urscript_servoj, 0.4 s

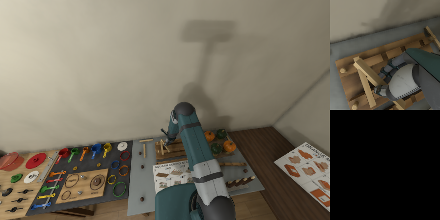R joints -10 62 103 5 66, 537 119 123, -18 53 -83, 54 -65 -53, 12, tips 15 32 125, 24 60 125, 6 58 125. Torso joints 936. Base. Camera 23 167 1033, 73 -6 -68, -8 -100 0
servoj([-0.1683, 1.0806, 1.7951, 0.0800, 1.1599])
rq_move(224)
set_thumb([0.015, 0.032, 0.125])
set_index([0.024, 0.060, 0.125])
set_middle([0.006, 0.058, 0.125])
set_torso([0.936])
set_base([0.000, 0.000, 0.0000])

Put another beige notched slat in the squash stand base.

servoj([-0.0869, 1.1346, 1.7122, 0.1855, 1.3671])
rq_move(255)
set_thumb([0.016, 0.043, 0.122])
set_index([0.023, 0.055, 0.124])
set_middle([0.006, 0.053, 0.123])
set_base([0.000, 0.000, 0.0001])
